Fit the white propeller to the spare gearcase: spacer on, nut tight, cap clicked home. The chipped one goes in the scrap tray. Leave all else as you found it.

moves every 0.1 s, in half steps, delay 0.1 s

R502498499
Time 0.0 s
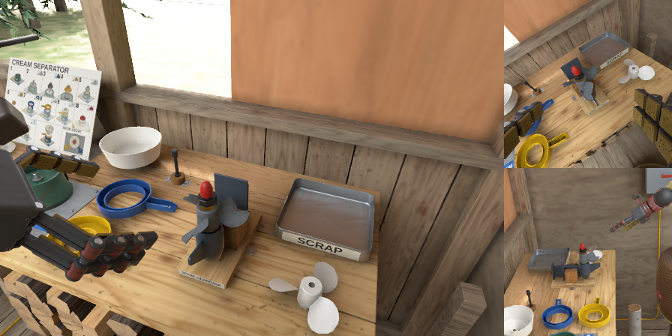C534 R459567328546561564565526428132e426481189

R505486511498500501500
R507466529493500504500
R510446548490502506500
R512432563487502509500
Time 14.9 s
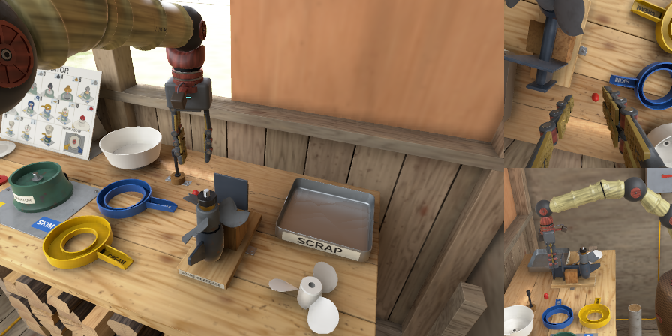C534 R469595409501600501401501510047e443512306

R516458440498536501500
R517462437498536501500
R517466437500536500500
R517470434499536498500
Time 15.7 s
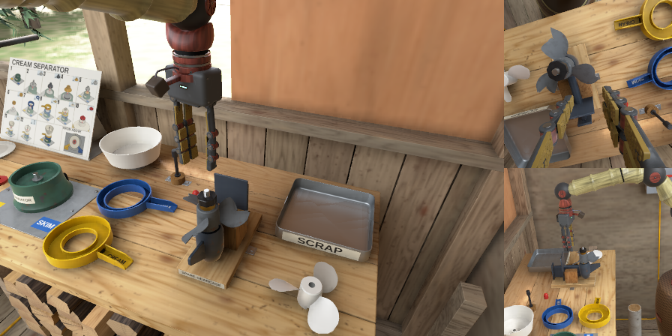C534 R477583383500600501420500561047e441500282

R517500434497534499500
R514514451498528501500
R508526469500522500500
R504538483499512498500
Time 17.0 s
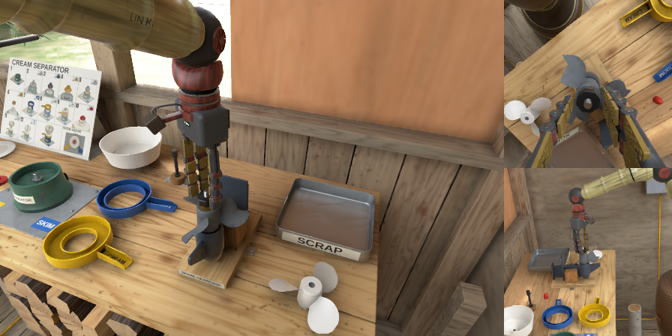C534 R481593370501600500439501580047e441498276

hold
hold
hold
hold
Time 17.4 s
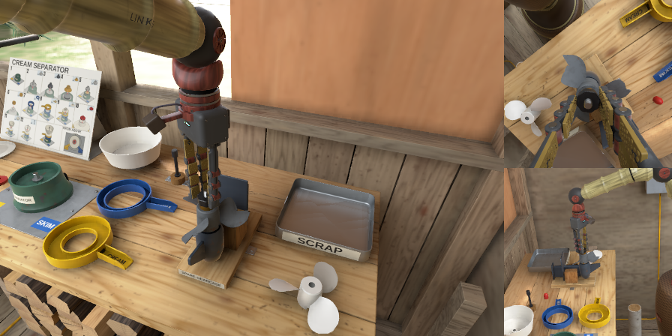C534 R481593369501600500439501580036e441498275

hold
hold
hold
hold
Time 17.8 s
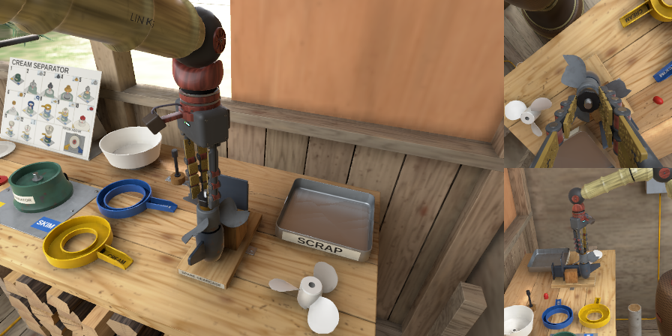C534 R481593369501600500440501580035e441498276

hold
R499496498501458502500
R499496498501416502500
R499496498500398500500
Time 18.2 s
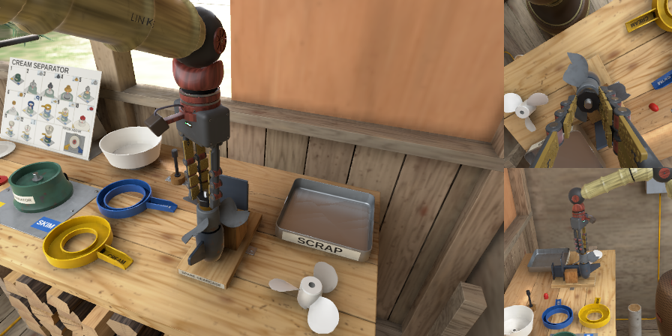C534 R481593369500600500419500559035e441498276

R499496498501396502500
R499496498501396502500
R499496498501398502500
R499496498501398502500
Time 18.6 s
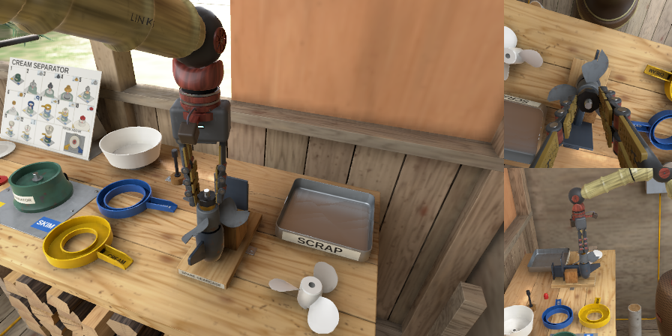C534 R481593369500600500400500495035e441498275

R499496498501398502500
R499496498501398502500
R499496498501398502500
R499496498500398500500
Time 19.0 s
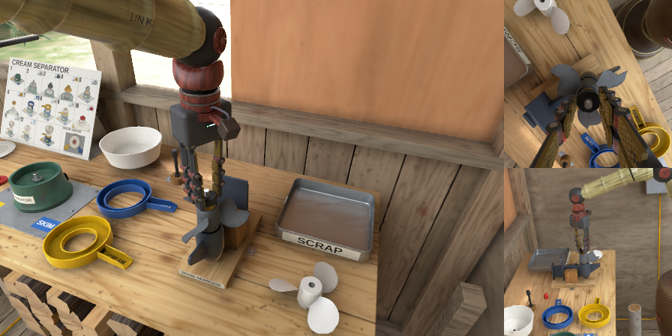C534 R481593370500600501438500422035e441498275

R499496498500398500500
R499496498500398500500
R499496498500398500500
R499496498500398500500
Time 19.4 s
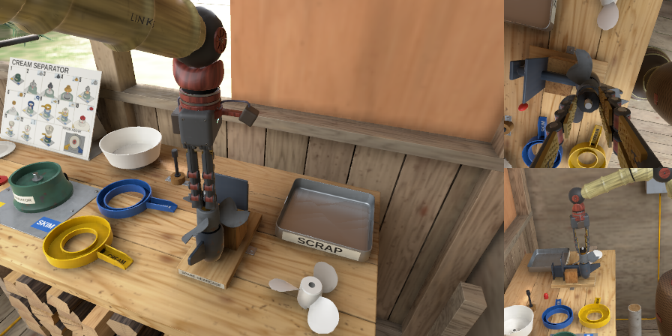C534 R481593370500600500509500400035e441498275

R499496498500398500500
R501496497500398500500
R501496497500404500510
R501496497500440500500
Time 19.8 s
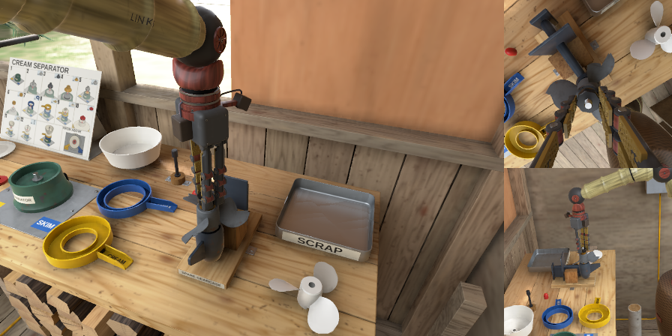C534 R481593370500600500568500427035e441498275

R501496497500478500500
hold
hold
hold
hold
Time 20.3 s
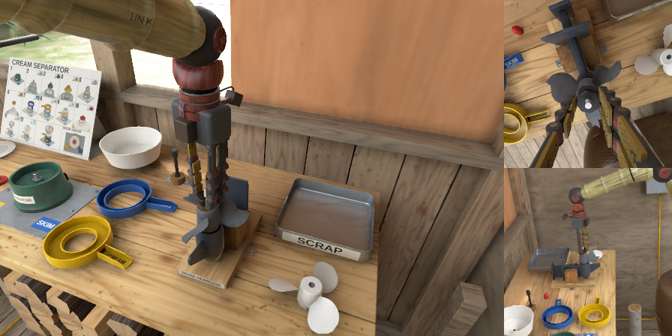C534 R481593370500600500580500440035e441498275

hold
R499498498
hold
R499498498500508500500
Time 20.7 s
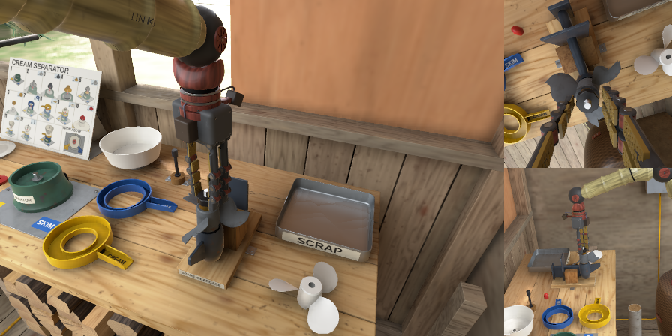C534 R481593369500600500580500440045e441498275

R499496498500546500500
R498496497500586500500
R498498497500606500500
R499498498500610500500
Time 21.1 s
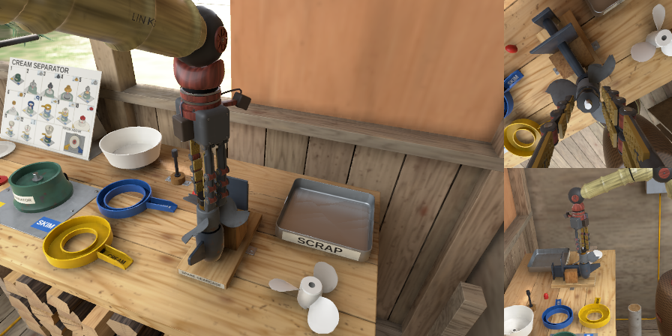C534 R481593369500600500548500412045e441498275

R499496498500612500500
R499496498500612500500
R499498498499612498500
R501498497499610498500
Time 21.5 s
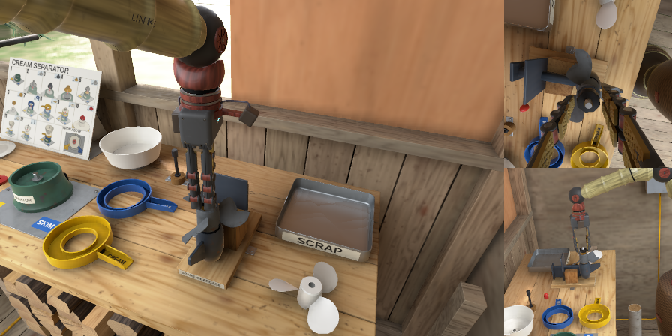C534 R481593370500600501467500406045e441498275

R499498498500610500500
R498496497500612500500
R498496497500612500500
R499496498500610500500
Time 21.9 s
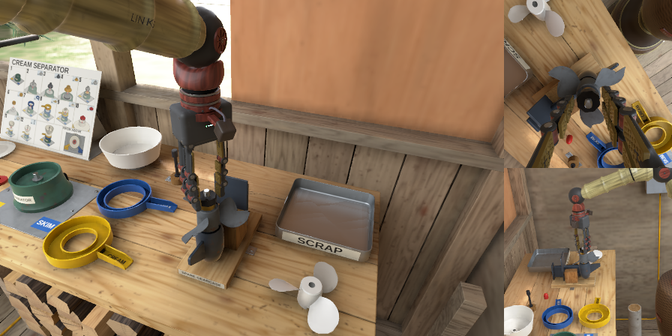C534 R481593370500600500408500460045e441498275

R501498497500610500500
R501498497500612500500
R498496497500612500500
R498496497500610500500
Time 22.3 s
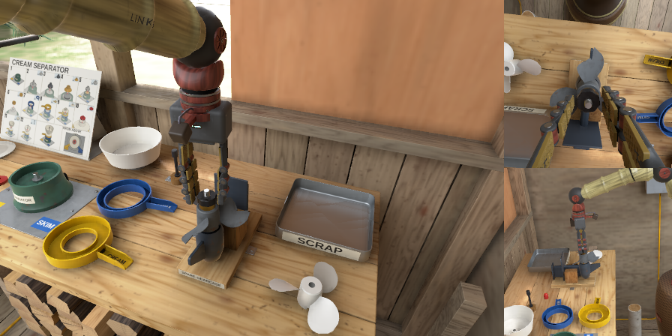C534 R481593370500600501405500531045e441498275

R499496498500610500500
R499498498500612500500
R499498498498612501500
R498498497498610501500
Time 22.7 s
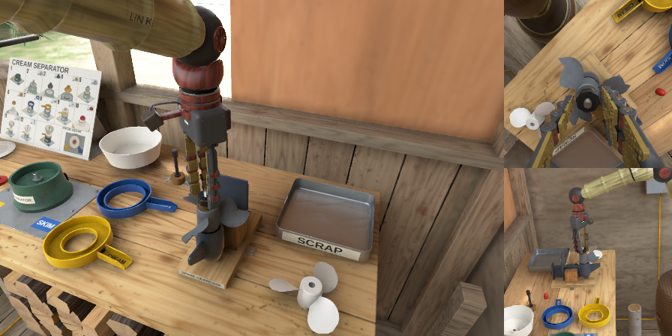C534 R481593370500600500468500595045e441498276

R499496498499610498500
R499496498499610498500
R499496498500612500500
R501496497502612499500
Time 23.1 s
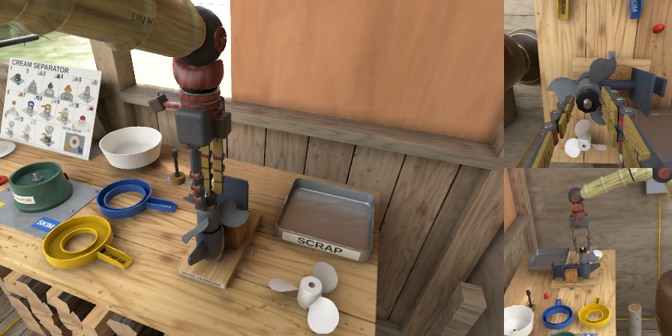C534 R481593370500600499548501588045e441499276

R501496497501610497500
R498496497500610500500
R496498498500612500500
R499498498500604500481
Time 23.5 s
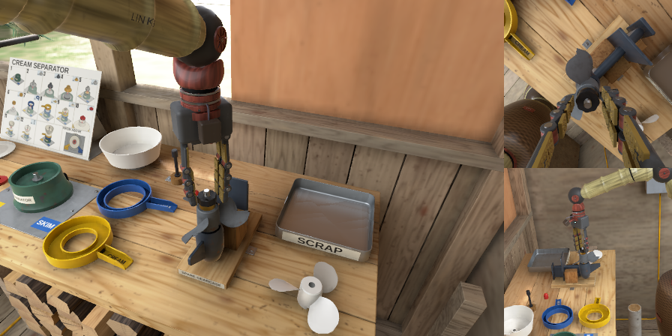C534 R481593369500600500597500524045e441498276

R499498498500564500500
hold
hold
hold
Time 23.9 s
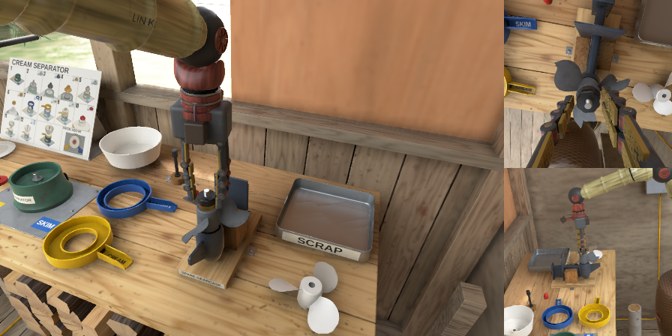C534 R481593370499600500599501485044e441498276

hold
hold
hold
hold
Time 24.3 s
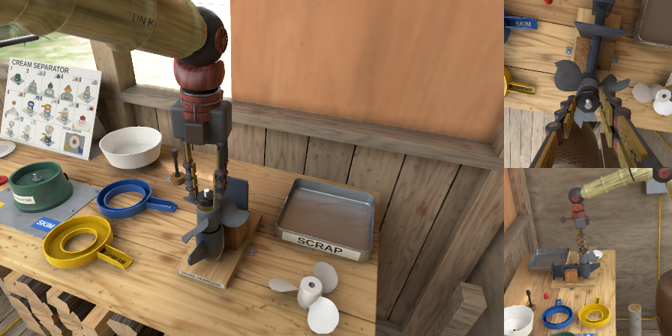C534 R481593370499600500599501486036e441498276

R499496498500454500500
R499496498500408500500
R499496498500390500500
R501496497500390500500
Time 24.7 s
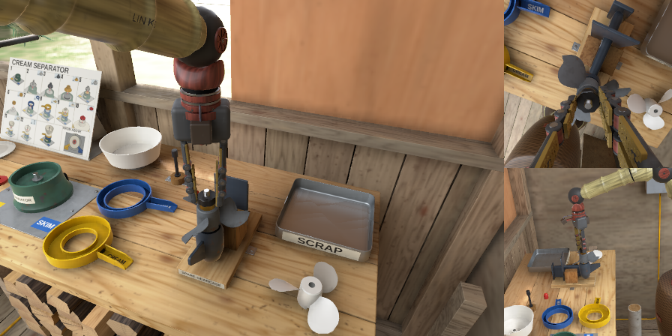C534 R481593369500600499596500529035e441499276

R501496497501390502500
R499496498501390502500
R499496498501388502500
R499496498501388502500
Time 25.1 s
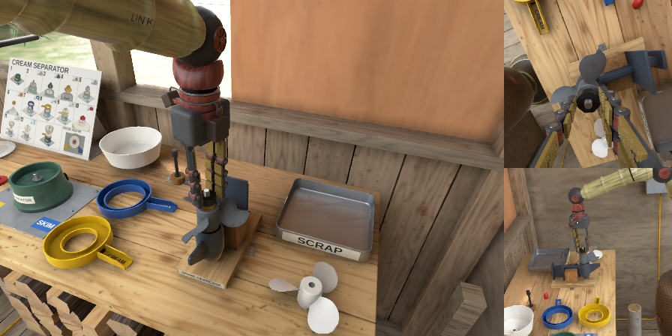C534 R481593369500600499544500590035e441498276

R499496498501390502500
R499496498501390502500
R499496498501388502500
R499496498501388502500
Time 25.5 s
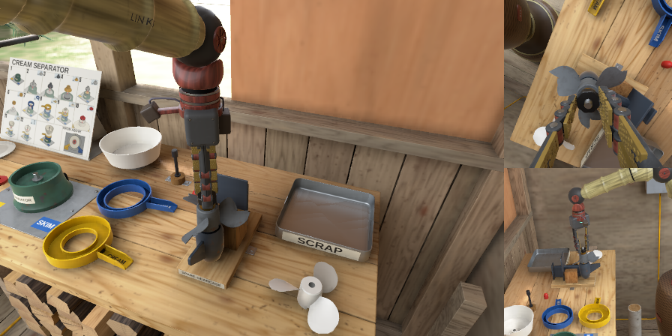C534 R481593369500600500474501597035e441498276

R499496498501388502500
R499496498501388502500
R499496498501390502500
R499496498501390502500
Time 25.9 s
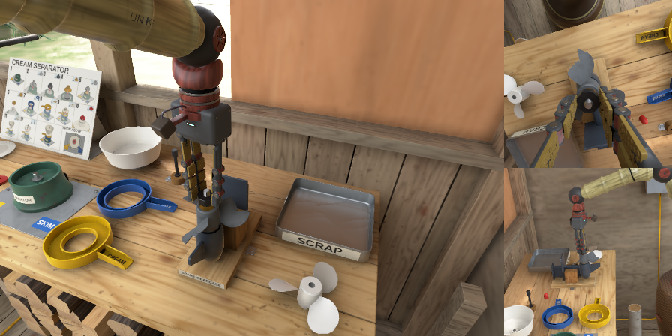C534 R481593369501600500407501536035e441498275

R499496498501388502500
R499496498501388502500
R499496498499390503500
R499496498499390503500
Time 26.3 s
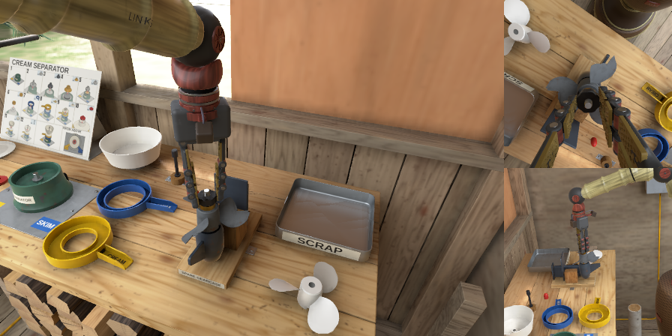C534 R481593369501600500406501466035e441498275

R498496497499388503500
R498496497499388503500
R498496497498390501500
R498496497498390501500
